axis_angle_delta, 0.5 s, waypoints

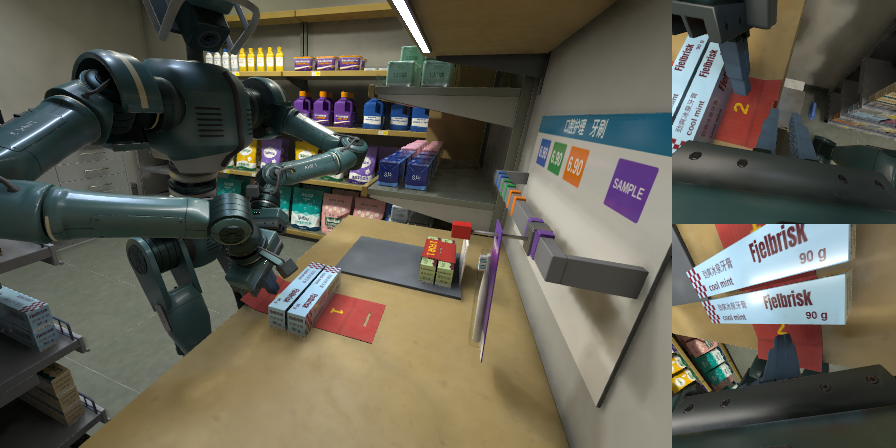R 377 -166 39, -7 51 -86, 10 -85 -51, 0. L 298 -132 58, 23 -61 -76, -97 -17 -16, 16. Base. Camera 720 -580 372, -42 84 -34, 89 46 4

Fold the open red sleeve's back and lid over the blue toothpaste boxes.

right position: 8.1 -2.6 5.0; rotation: -0.99 -0.12 -0.01 10.4; gripper: 5.8
left position: 2.5 0.7 0.5; rotation: 0.11 0.26 0.96 42.7; gripper: 7.8
base: 0.0 0.0 0.0
